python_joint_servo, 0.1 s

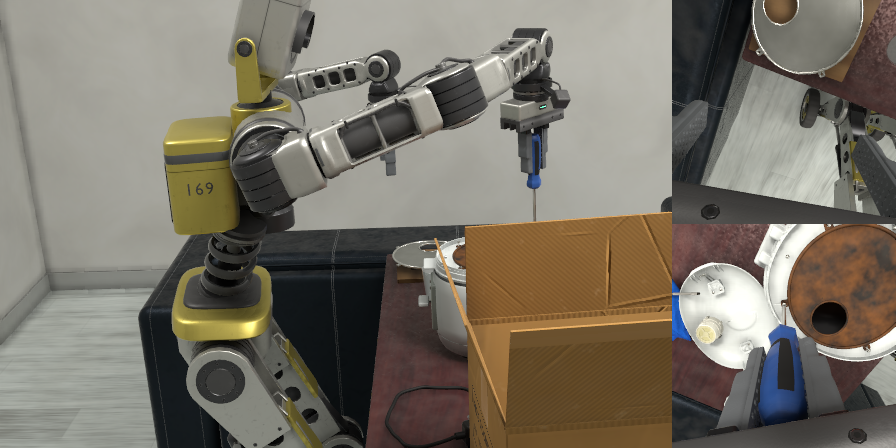R joints 110 4 -98 61 -70 92 -66, 509 13 325, 3 2 -100, -84 -55 -3, 24. L joints 132 98 -120 128 93 -103 31, 287 391 241, 0 0 -100, 0 -100 0, 110. Torso joints 397. Base. Camera 97 -1621 817, 3 94 -33, 100 -6 -7
right.servo_j([1.913, 0.062, -1.716, 1.068, -1.225, 1.602, -1.160])
right.gripper.move(0.024)
left.servo_j([2.308, 1.719, -2.099, 2.231, 1.617, -1.792, 0.546])
left.gripper.move(0.110)
torso.move(0.397)
base.move(0.000, 0.000, 0.000)

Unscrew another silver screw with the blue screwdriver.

right.servo_j([1.876, 0.069, -1.673, 1.063, -1.265, 1.620, -1.650])
right.gripper.move(0.000)
left.servo_j([2.308, 1.716, -2.100, 2.228, 1.618, -1.791, 0.546])
